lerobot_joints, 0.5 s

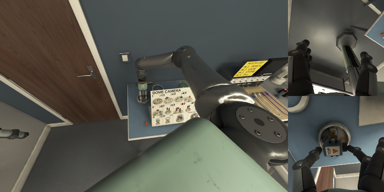R joints 87 35 -118 68 -64 8 -27, 604 -324 86, -3 -2 -100, -88 47 1, 65, tips 0 -47 145, 23 101 130, 0 35 146, -23 101 131. L joints 162 53 -133 128 -84 42 -118, 381 300 467, 0 0 -100, 0 -100 0, 126, tips 0 76 145, 23 -74 147, 0 -74 147, -23 -74 147. Torso joints 859. Base. Camera 120 -39 757, 53 -32 -78, -52 -86 0
{"right_j1.pos": 87.3, "right_j2.pos": 34.7, "right_j3.pos": -117.6, "right_j4.pos": 67.6, "right_j5.pos": -63.8, "right_j6.pos": 8.3, "right_j7.pos": -26.6, "right_grip.pos": 51, "right_thumb_x.pos": 0.0, "right_thumb_y.pos": -47.3, "right_thumb_z.pos": 145.4, "right_index_x.pos": 23.0, "right_index_y.pos": 101.4, "right_index_z.pos": 130.2, "right_middle_x.pos": 0.0, "right_middle_y.pos": 35.2, "right_middle_z.pos": 146.3, "right_ring_x.pos": -23.0, "right_ring_y.pos": 100.9, "right_ring_z.pos": 130.8, "left_j1.pos": 162.3, "left_j2.pos": 53.1, "left_j3.pos": -133.2, "left_j4.pos": 128.4, "left_j5.pos": -83.6, "left_j6.pos": 41.5, "left_j7.pos": -118.4, "left_grip.pos": 100, "left_thumb_x.pos": 0.0, "left_thumb_y.pos": 75.7, "left_thumb_z.pos": 144.9, "left_index_x.pos": 23.0, "left_index_y.pos": -74.0, "left_index_z.pos": 146.6, "left_middle_x.pos": 0.0, "left_middle_y.pos": -74.0, "left_middle_z.pos": 146.6, "left_ring_x.pos": -23.0, "left_ring_y.pos": -74.0, "left_ring_z.pos": 146.6, "t1.pos": 859.0, "forward.pos": 0.0, "left.pos": 0.0, "turn_left.pos": 0.0}

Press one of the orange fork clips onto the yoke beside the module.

{"right_j1.pos": 89.9, "right_j2.pos": 36.1, "right_j3.pos": -116.8, "right_j4.pos": 70.3, "right_j5.pos": -66.2, "right_j6.pos": 8.3, "right_j7.pos": -26.0, "right_grip.pos": 53, "right_thumb_x.pos": 0.0, "right_thumb_y.pos": -43.3, "right_thumb_z.pos": 144.4, "right_index_x.pos": 23.0, "right_index_y.pos": 102.7, "right_index_z.pos": 129.3, "right_middle_x.pos": 0.0, "right_middle_y.pos": 41.4, "right_middle_z.pos": 146.5, "right_ring_x.pos": -23.0, "right_ring_y.pos": 102.4, "right_ring_z.pos": 129.3, "left_j1.pos": 162.3, "left_j2.pos": 53.1, "left_j3.pos": -133.1, "left_j4.pos": 128.4, "left_j5.pos": -83.7, "left_j6.pos": 41.5, "left_j7.pos": -118.3, "left_grip.pos": 100, "left_thumb_x.pos": 0.0, "left_thumb_y.pos": 75.7, "left_thumb_z.pos": 144.9, "left_index_x.pos": 23.0, "left_index_y.pos": -74.0, "left_index_z.pos": 146.6, "left_middle_x.pos": 0.0, "left_middle_y.pos": -74.0, "left_middle_z.pos": 146.6, "left_ring_x.pos": -23.0, "left_ring_y.pos": -74.0, "left_ring_z.pos": 146.6, "t1.pos": 859.0, "forward.pos": 0.0, "left.pos": -0.1, "turn_left.pos": 0.0}
